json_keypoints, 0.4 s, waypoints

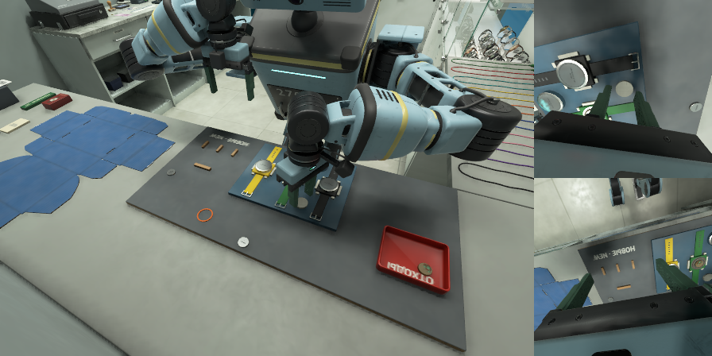R 342 -129 180, 0 0 -100, 0 100 0, 110. L 511 147 50, 0 0 -100, 92 -40 0, 40. Base. Camera 869 262 493, -61 -35 -71, -45 89 -5
{"right": {"points": [341.5, -129.3, 299.8, 341.6, -194.4, 179.8, 341.6, -64.4, 179.8]}, "left": {"points": [511.5, 147.1, 170.3, 538.4, 134.4, 50.3, 483.5, 158.6, 50.4]}, "base": [0.0, 0.0, 0.000]}

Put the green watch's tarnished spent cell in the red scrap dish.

{"right": {"points": [341.4, -129.4, 299.8, 341.5, -194.4, 179.8, 341.5, -64.4, 179.8]}, "left": {"points": [466.3, 118.3, 188.0, 489.1, 107.6, 67.9, 442.5, 128.2, 68.0]}, "base": [-0.2, -0.2, 0.000]}
